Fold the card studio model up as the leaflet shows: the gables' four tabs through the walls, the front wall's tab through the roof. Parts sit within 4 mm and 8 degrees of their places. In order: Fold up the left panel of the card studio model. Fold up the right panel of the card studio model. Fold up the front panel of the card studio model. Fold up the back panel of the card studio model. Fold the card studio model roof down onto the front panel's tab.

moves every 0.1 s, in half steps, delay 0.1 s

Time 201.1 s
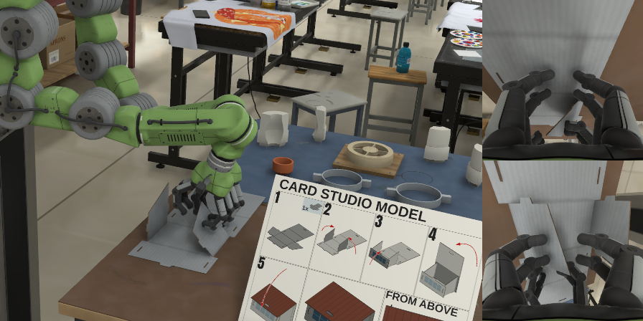C522 R483707661469594511411467531040t518472631i518528630m482528631r482472631e426645660 L496714679493597476595499468026t518523644i518480644m482473646r482527646e439673738

R473540510
R483534507
R492522504
R497510501
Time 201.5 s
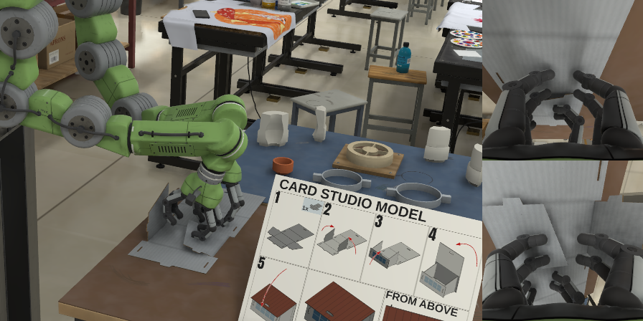C522 R478715663468594511411466531040t518472631i518528630m482528631r482472631e422651661 L496714679493597476595499468026t518523644i518480644m482473646r482527646e439673738

hold
hold
hold
hold
Rr500499500
hold
hold
hold
Rt500499501
hold
hold
hold
Rr500499501
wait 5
R500496500
R505482497499500497500
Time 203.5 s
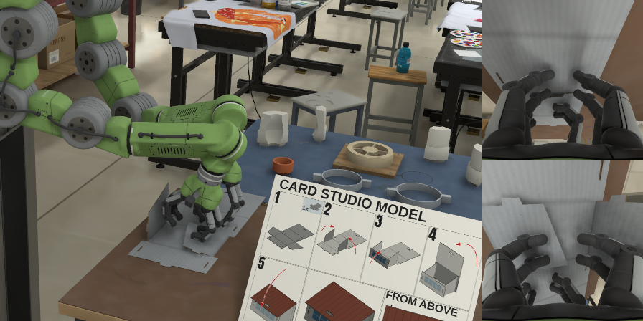C522 R478715663468594511411466531040t518472631i518528630m482528631r482472631e422652661 L496714679493597476595499468026t518523644i518480644m482473646r482527646e439673738

R515468494498500493500
R527458490498500493500
R538458487498500493500
R545468485497500491500
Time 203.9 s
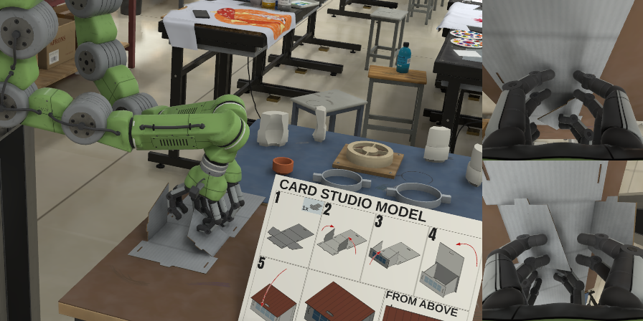C522 R482708661472596510410470531040t518472631i518528630m482528631r482472631e422649661 L495714679493597476595499468026t518523644i518480644m482473646r482527646e439673738

R554482482496500488500
R571494475494500487500
R578498473496500488500
R562498478497500491500
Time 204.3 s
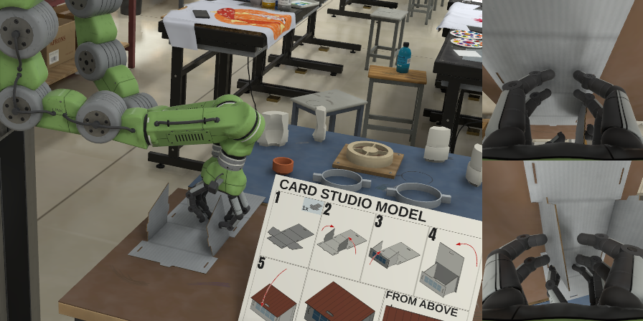C522 R496705656480598507408478532040t518471631i518528630m482528631r482472631e431647659 L496714679493597476595499468026t518523644i518480644m482473646r482527646e439673738

R539498485498500493500
R521500492
R514500496
R507500498499500497500
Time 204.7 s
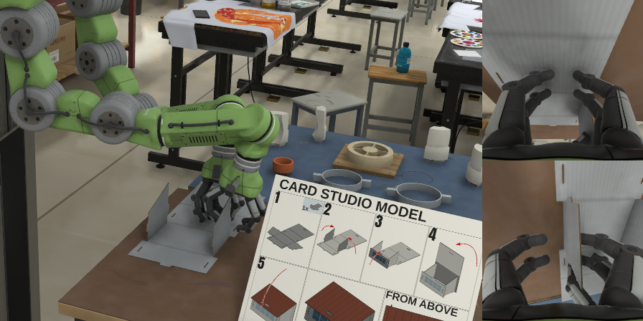C522 R504705654483598506407482532040t518471631i518528630m482528631r482472631e438646658 L496714679493597476595499468026t518523644i518480644m482473646r482527646e439673738

hold
hold
hold
R485500495 L492502504
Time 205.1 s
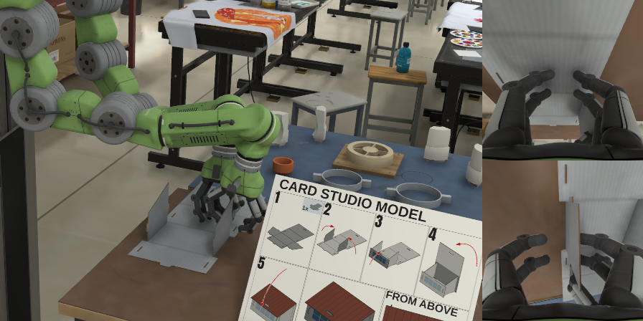C522 R505705653484599505407483532040t518471631i518528630m482528631r482472631e438646658 L496714679493597476595499468026t518523644i518480644m482473646r482527646e439673738

R470500484 L492488504t500504502
R459498453499500497500 L495480503t501504502i500492502
R456496422498502493500 L497478501t500499501i500502501m500502501r500498501
R457496414496508492500 L489486503497500501500t500496500i500505500m500504500r500496500
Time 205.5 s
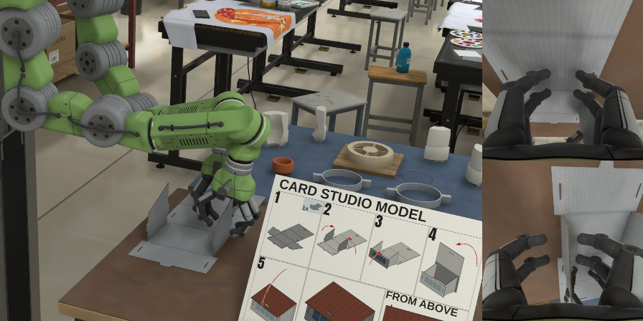C522 R499705646485599505407485532040t518471631i518528630m482528631r482472631e433648657 L495712680492597476595500468038t518527647i518473647m482473646r482527646e439672738

R461498422497516495500 L481492506496500501500t500495500i500505500
R468500445499532497500 L480496508495500503500t500495500i500505500m500505500r500495500
R475504468498546499500 L481498506495500503500t500495500i500505500m500504500r500496500
R480504485500556500500 L480500502495500503500t500496500i500504500m500504500r500496500
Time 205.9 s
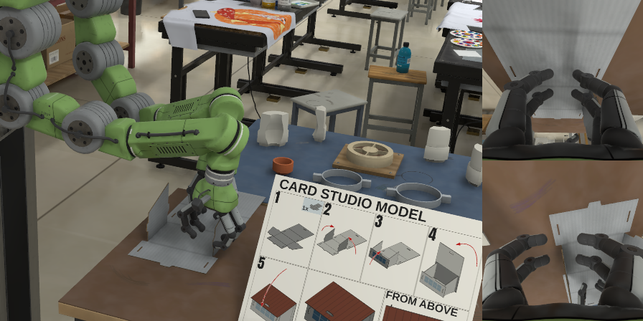C522 R491705631491599507416489553040t518471631i518528630m482528631r482472631e424651651 L491710681491596473595500468025t518521647i518480647m482478646r482522646e437673740

R482504492502562501500 L479500493496500501500t500497499i500504499m500504499r500496499
R481504494501566503500 L480500477496500501500t500490496i500515494m500515495r500485495
R481504494501566503500e484512497 L480502464t500499500i500502500m500501500r500499500
R481504494502564501500 L480502458497500501500t500494498i500509497m500508497r500492497
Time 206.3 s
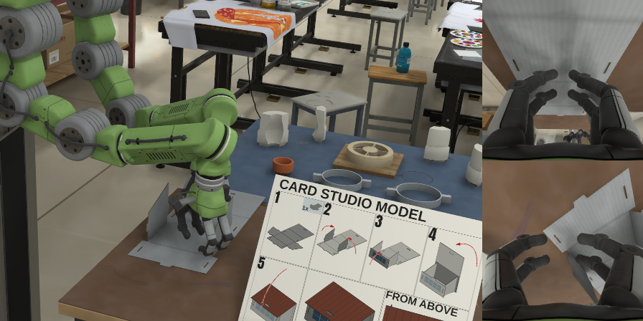C522 R488705629494599511444488582040t518471631i518528630m482528631r482472631e421654651 L488711677490595470595500468009t518514645i518488644m482486644r482514644e435674741

R481504494502564501500 L482502454t500505502i500492503m500494503r500506503
R481506494504566501500 L482500454496500501500
R481506494504564501500 L483500456
R481506494501562503500 L487510475
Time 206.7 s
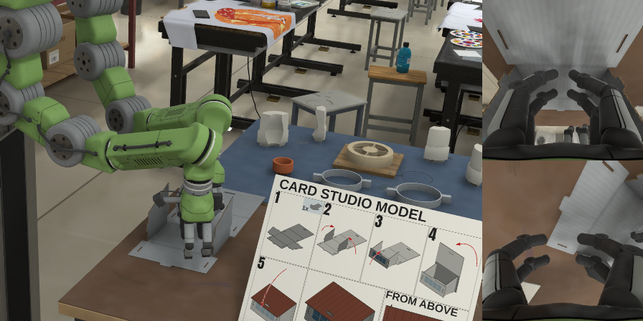C522 R485707628500599515489485598040t518471631i518528630m482528631r482472631e417658651 L484711667489594469595500468017t518517646i518484646m482483646r482517646e435674736

R484510497501560503500 L496518492
R489530507502548501500 L497524501
R494546513500534500500 L499522504
R496546511500518500500 L499522504
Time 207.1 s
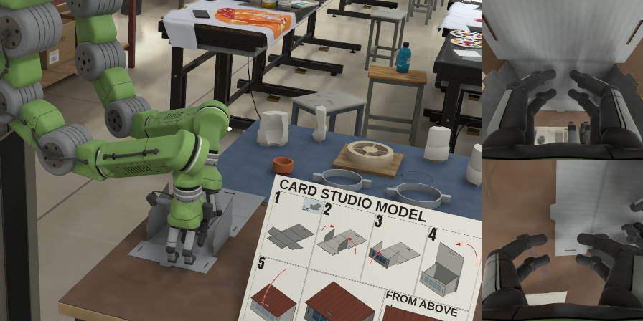C522 R482711628504599515527484595040t518471631i518528630m482528631r482472631e412664652 L483714664490594468595500468019t518518646i518482646m482482647r482518647e435674735

R501538504
R504526501 Lt500501501
R502516501 Lt500499500i500502500m500504498r500496498
R500508500 Lt500496499i500507499m500509497r500491497
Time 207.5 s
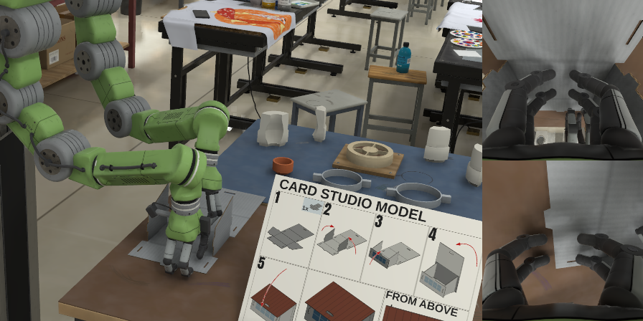C522 R482719629505599515532484593040t518471631i518528630m482528631r482472631e411668653 L483714664490594468595499468020t518517646i518481645m482482647r482518647e435674735

Lt500492498i500513497m500514495r500486495
Rr500500499 Lt500491497i500515496m500513495r500487495
Rr500500499 Lm500508497r500492497
R501502503r500499500 Lt501498500i500502500m500498501r500502501
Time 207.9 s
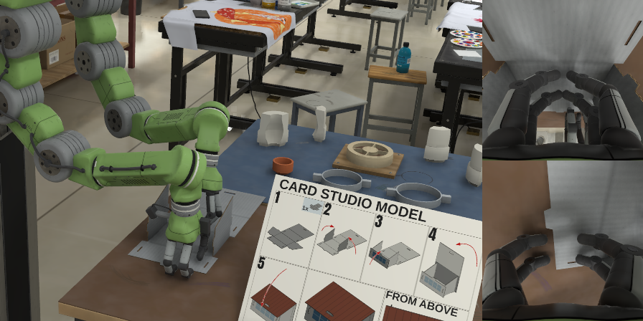C522 R482719628505599514532485593040t518472630i518528630m482528631r482472630e411669653 L484714664491594468595499468004t518512643i518492643m482494643r482506643e435674735

R501502511r500500501 Lt501508504i500488504m500488504r500512504
R500502519 Lt501510505
R501502522 Lt501512506i500488505m500491503r500509503
R502502520 Lt501512505i500489504
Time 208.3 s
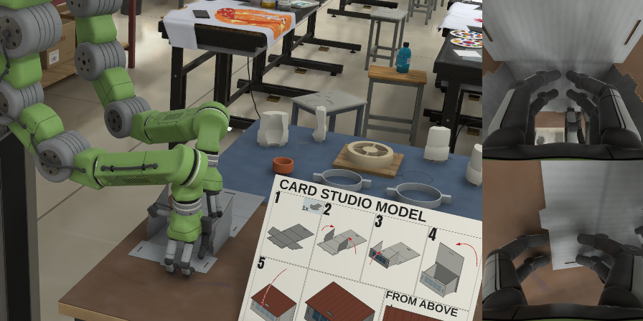C522 R482719630505599514532485593040t518472630i518528630m482528631r482472630e410669653 L484714664491594468595498468008t518513644i518488644m482484646r482516646e435674735

R502502513 Lt501512505i500489504
R500504513t500502500 Lt501512504i500489504
R501502511 Lt501513505i500488504
R501500511t500504499r500503499 Lt501514505i500488505
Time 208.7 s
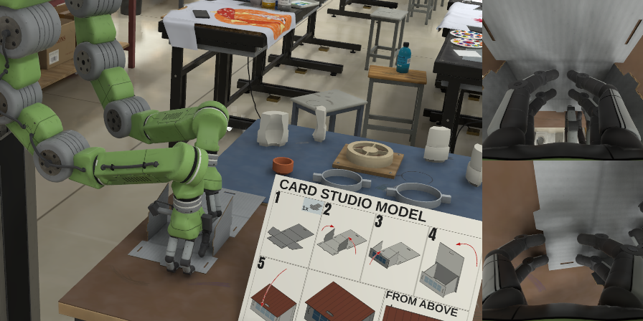C522 R483719632505599514532485594043t518469631i518528630m482528631r482469631e410669654 L484714664491594468595498468011t518514645i518486645m482482647r482518647e435674735

R499496510t500505499r500504499 Lt501515505i500487505
R499492510t500506499 Lt501516505i500486505
R501484511t500507498r500506498 Lt501517505i500485505
R503478511t500508498 Lt501518505i500484505
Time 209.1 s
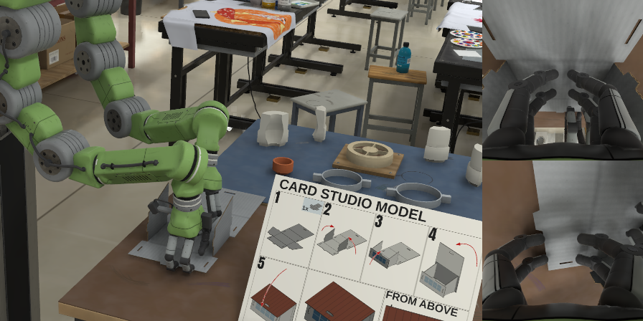C522 R482717632505599514532485593044t518468632i518528630m482528631r482469632e410669654 L484714664491594468595499468012t519514646i518486645m482482647r482518647e435674735

R504474514t500509497r500507498
R504474518t500509497 Lt501518504i500483504
R506476521t500510497r500507498 Lt500518504i500483504
R506476525t500510497r500507498 Li500483504
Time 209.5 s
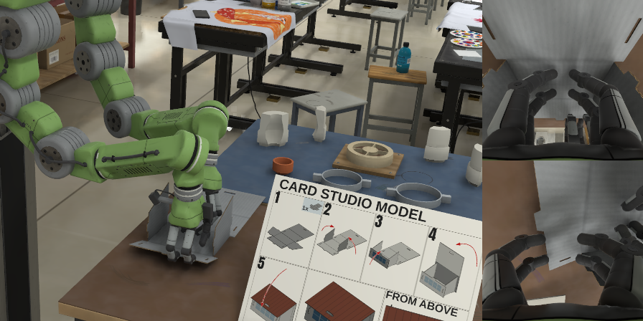C522 R483712633506599514532485594043t518469631i518528630m482528631r482470631e411667654 L484713664491594468595498468018t519518646i518484646m482482647r482518647e435674735

R506480527r500507498
R506482525t500509497 Li500484504
R503484511t500508498 Lt500513503
R500490494 Li500483504
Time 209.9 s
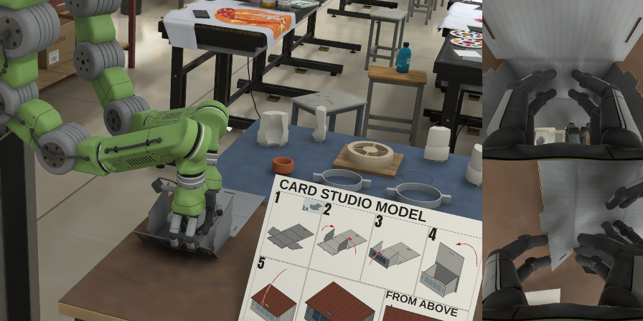C522 R484706636505599514532485594035t518477628i518528630m482528631r482476629e412664654 L484713664491594468595498468021t519520647i518483646m482482647r482518647e435674735

R496506475t500500501r500500501 Lt500512503
R490526467t500495502r500496502 Lt500510503
R489546471t500493502 Lt500509503
R494552481r500496501 Lt500508503
